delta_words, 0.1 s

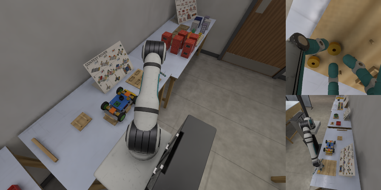R 96 838 782, 0 100 0, -59 0 81, 34, tips 0 -26 146, 112 -36 130, 15 20 147, -15 20 146, -112 -36 129. Base. Camera 1735, 0 81 59, 100 0 0

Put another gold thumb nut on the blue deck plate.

R down 3 close 1t500500500i500500500m500500500r500500500l499500500 B500500500
